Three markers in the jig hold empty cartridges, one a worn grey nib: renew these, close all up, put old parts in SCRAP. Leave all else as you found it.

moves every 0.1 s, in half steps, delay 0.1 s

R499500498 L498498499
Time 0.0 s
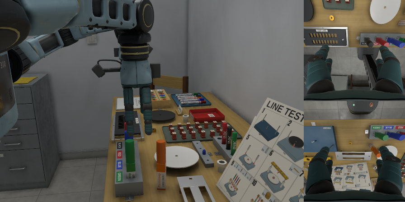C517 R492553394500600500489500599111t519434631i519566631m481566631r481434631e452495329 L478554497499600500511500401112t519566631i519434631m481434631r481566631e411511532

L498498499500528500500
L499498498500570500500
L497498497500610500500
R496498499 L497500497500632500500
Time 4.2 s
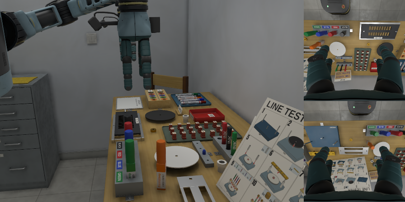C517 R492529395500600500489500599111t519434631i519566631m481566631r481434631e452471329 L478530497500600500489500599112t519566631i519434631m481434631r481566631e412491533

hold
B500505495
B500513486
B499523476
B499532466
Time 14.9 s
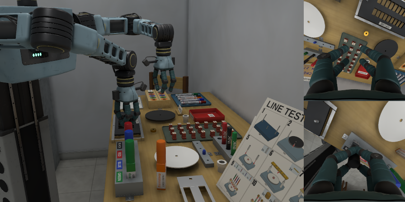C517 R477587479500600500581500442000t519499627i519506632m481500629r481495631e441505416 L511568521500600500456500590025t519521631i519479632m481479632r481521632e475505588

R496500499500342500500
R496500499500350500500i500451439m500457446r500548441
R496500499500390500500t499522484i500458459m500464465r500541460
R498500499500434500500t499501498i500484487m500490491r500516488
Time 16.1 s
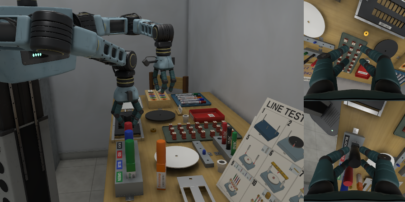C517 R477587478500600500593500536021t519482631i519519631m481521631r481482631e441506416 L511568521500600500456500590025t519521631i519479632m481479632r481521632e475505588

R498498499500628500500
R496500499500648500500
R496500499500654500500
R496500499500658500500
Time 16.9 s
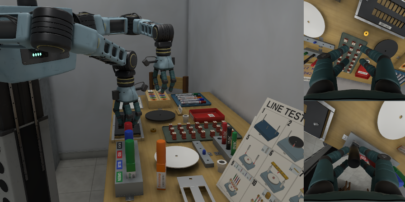C517 R477587479500600500545500411020t519482631i519518631m481518631r481482631e441504416 L511568521500600500456500590025t519521631i519479632m481479632r481521632e475505588

R496498499500658500500
R496500499500658500500e501488509
R496500499500658500500
R496500499500658500500
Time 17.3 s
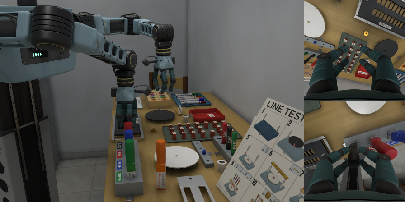C517 R477587478500600500464500407020t519482631i519518631m481518631r481482631e441503417 L511568521500600500456500590025t519521631i519479632m481479632r481521632e475505588

R498498499500656500500
R498498499500656500500
R498498499500658500500
R496500499500658500500
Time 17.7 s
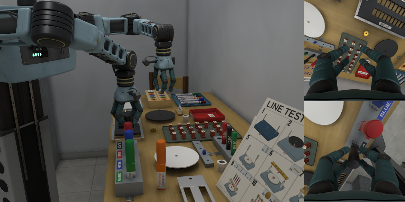C517 R477587478500600500407500464020t519482631i519518631m481518631r481482631e441501418 L511568521500600500456500590025t519521631i519479632m481479632r481521632e475505588

R496500499500658500500
R496498499500658500500
R498498499502658501500
R498498499500658500500t500505500i500495500m500495500r500504500e499480510
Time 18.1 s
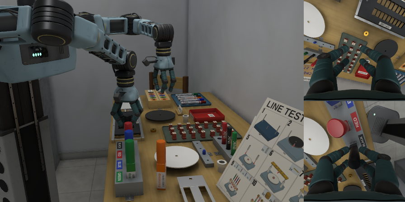C517 R477587478500600500411500545020t519482631i519518631m481518631r481482631e441500419 L511568521500600500456500590025t519521631i519479632m481479632r481521632e475505588

R498500499500658500500
R496498499500650500500t500505500i500495500m500495500r500504500
R496498501500610500500t500505500i500495500m500494500r500504500
R496498499500566500500t500505500i500495500m500495500r500504500
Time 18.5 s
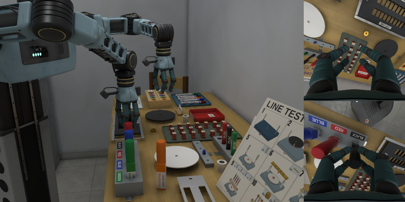C517 R477587479500600500472500596011t519487631i519514631m481514631r481486631e441496420 L511568521500600500456500590025t519521631i519479632m481479632r481521632e475505588

Rt500505500i500495500m500495500r500504500
Rt500505500i500495500m500494500r500504500
Rt500505500i500495500m500494500r500504500
Ri500495500r500504500
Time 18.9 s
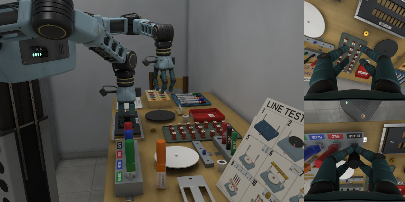C517 R477587478500600500492500600000t519492631i519508631m481508632r481490631e441496421 L511568521500600500456500590025t519521631i519479632m481479632r481521632e475505588

R498500499501492498500i500499500r500502500
R498500499501454498500t500516491i500476486m500475485r500523487
R498500499500408500500t500530478i500458463m500458462r500541465
R498500499500372500500t500539464i500451440m500452439r500548443
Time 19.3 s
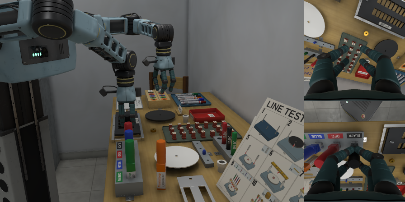C517 R477587479500600500481500598000t519495631i519506631m481504631r481493630e441497420 L511568521500600500456500590025t519521631i519479632m481479632r481521632e475505588

R498498499500352500500t499537467i500452442m500455443r500545447
R496498499500346500500t499534470
R496498499500342500500t499532472
R496498499501342498500
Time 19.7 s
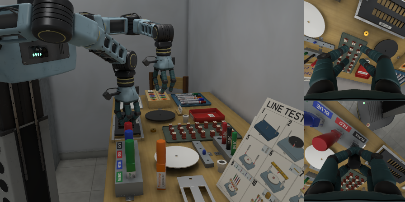C517 R477587479500600500419500558000t520500627i519505631m481502630r481496629e441499419 L511568521500600500456500590025t519521631i519479632m481479632r481521632e475505588

R498498499501342498500r500544448
R496500499501342498500i500452441r500544449
R496500499499342498500
R496500499499342498500t498532472
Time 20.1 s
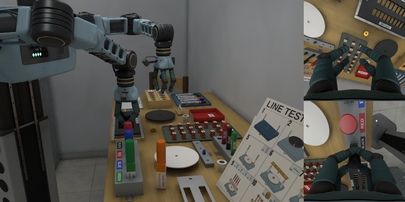C517 R477587478500600500402500478000t520500627i519506631m481503630r481497628e441502417 L511568521500600500456500590025t519521631i519479632m481479632r481521632e475505588

R498498499498342499500m500454442
R498498499500342500500
R498498499500342500500
R498498499500342500500i500451439
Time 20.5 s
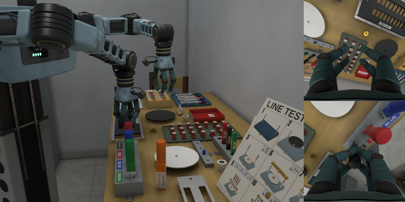C517 R477587479500600500451500413000t520500627i519507632m481503631r481497628e441503417 L511568521500600500456500590025t519521631i519479632m481479632r481521632e475505588

R496500499500342500500m500453441
R496500499500342500500
R496498499500342500500r500542451
R498498499501342498500m500453440
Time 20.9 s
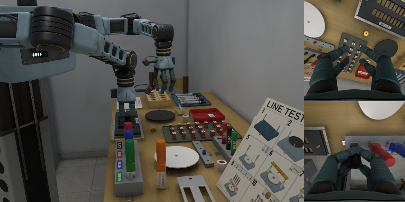C517 R477587479500600500531500405000t520500627i519507632m481504631r481499627e441505416 L511568521500600500456500590025t519521631i519479632m481479632r481521632e475505588

R498498499501342498500
R496498499500342500500
R496500499500342500500
R496500499500342500500
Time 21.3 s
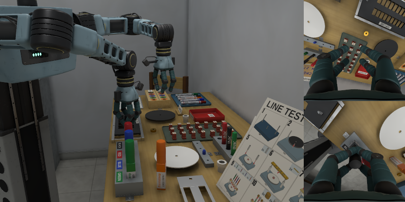C517 R477587479500600500592500460000t520500627i519507632m481505632r481499627e441506416 L511568521500600500456500590025t519521631i519479632m481479632r481521632e475505588

R498500499500350500500t499531472i500451440m500452440r500541452
R498498499500390500500t499522483i500458459m500459459r500534469
R498498499500434500500t499501498i500483488m500485488r500509494
Rt499484503i500508498m500509498r500486503
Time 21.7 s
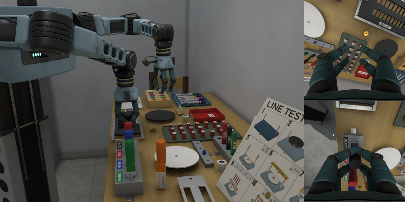C517 R477587478500600500595500531000t520500627i519507632m481506632r481499627e441507415 L511568521500600500456500590025t519521631i519479632m481479632r481521632e475505588

Rt499483504i500511499m500511499r500483504
Rt499484504m500510500
Rt499489503i500510502r500488503
R496500499t500496501i500504501r500494501
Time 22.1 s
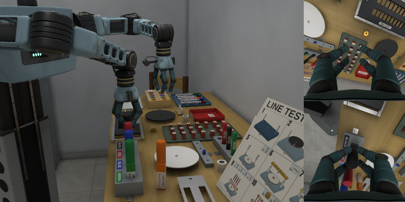C517 R477587479500600500592500538016t519483631i519516631m481516631r481484631e441507415 L511568521500600500456500590025t519521631i519479632m481479632r481521632e475505588

R496500499500508500500t500499500r500498500e503492505
R496500499500546500500t500501500r500501500e501492504
R498498499500592500500
R498498499500628500500t500501500
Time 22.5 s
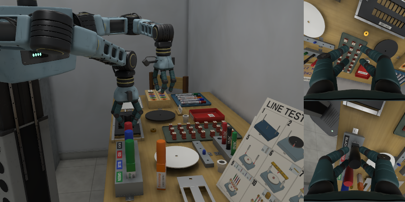C517 R477587478500600500596500528021t519481631i519518631m481518631r481481631e441506416 L511568521500600500456500590025t519521631i519479632m481479632r481521632e475505588

R496498499500648500500
R496500499500654500500
R496500499500658500500
R498500499500658500500
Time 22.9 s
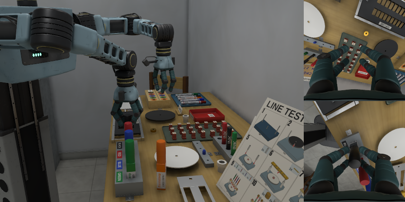C517 R477587478500600500589500454020t519482631i519518631m481518631r481482631e441505416 L511568521500600500456500590025t519521631i519479632m481479632r481521632e475505588

R498498499500658500500
R498498499500658500500
R498498499500658500500
R496498499500658500500
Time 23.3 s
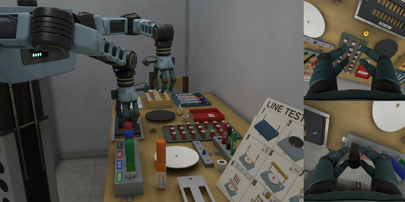C517 R477587479500600500525500403020t519482631i519518631m481518631r481482631e441504416 L511568521500600500456500590025t519521631i519479632m481479632r481521632e475505588

R496498499500658500500e501490504
R496498499500658500500
R496500499500658500500
R498500499500656500500
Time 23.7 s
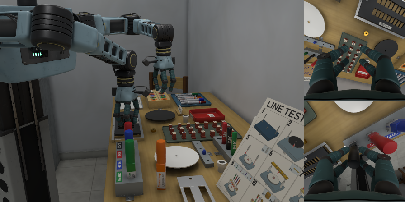C517 R477587478500600500445500416020t519482631i519518631m481518631r481482631e441503417 L511568521500600500456500590025t519521631i519479632m481479632r481521632e475505588

R498500499500656500500
R498498499500658500500e501484511
R496498499500658500500
R496498499500658500500
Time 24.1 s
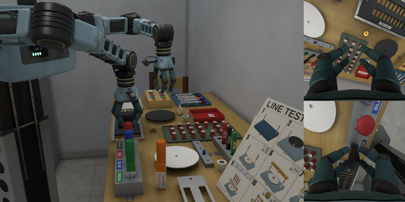C517 R477587478500600500401500484020t519482631i519518631m481518631r481482631e441501418 L511568521500600500456500590025t519521631i519479632m481479632r481521632e475505588

R496498499500658500500
R498498499500658500500
R498500499500658500500t500505500i500494500m500495500r500505500
R498500499500658500500
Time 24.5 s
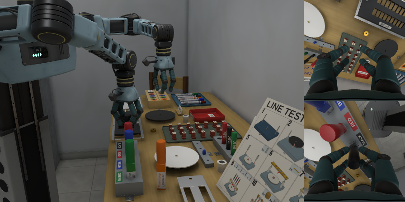C517 R477587478500600500429500571019t519483631i519518631m481517631r481483631e441498419 L511568521500600500456500590025t519521631i519479632m481479632r481521632e475505588

R496500499500650500500t500505500m500495500r500505500
R496498499502610501500t500505500i500494500m500494500r500505500
R496498499502566501500t500505500i500494500m500495500r500505500
Rt500505500i500494500m500495500r500505500
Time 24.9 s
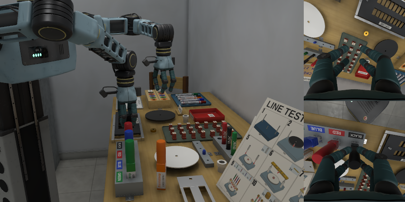C517 R477587479500600500484500599007t519488631i519511631m481512631r481488631e441497420 L511568521500600500456500590025t519521631i519479632m481479632r481521632e475505588

R496498499500510500500t500505500i500494500m500494500r500505500
Rt500505500r500506500
R498500499t500508496i500487494m500487494r500513494
R498500499t500523485i500466474m500466475r500534475
